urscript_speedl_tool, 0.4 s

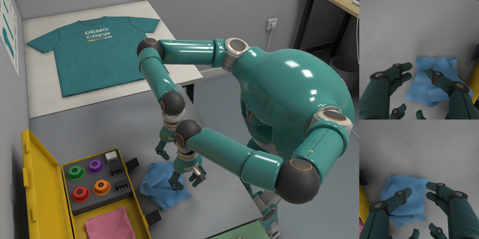R -22 853 701, -1 100 -1, 95 1 30, 28, tips 0 -23 145, 12 22 146, -12 22 146. L 22 853 585, 0 100 0, -88 0 -47, 28, tips 0 22 145, 12 -22 146, -12 -23 146. Base. Camera 1689, 0 70 72, 100 0 0

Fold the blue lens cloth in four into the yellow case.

speedl(in_tool([-0.007, -0.027, 0.049, 0.00, 0.00, 0.28]), a=5) # right
rq_move(191) # right
set_thumb([0.000, 0.000, 0.000]) # right
set_index([0.000, 0.000, 0.000]) # right
set_middle([0.000, 0.000, 0.000]) # right
speedl(in_tool([0.002, 0.042, 0.047, 0.00, 0.00, 0.08]), a=5) # left
rq_move(198) # left
set_thumb([0.000, 0.009, 0.003]) # left
set_index([0.000, -0.004, 0.002]) # left
set_middle([0.000, 0.000, 0.003]) # left
set_base([0.000, 0.000, 0.000])
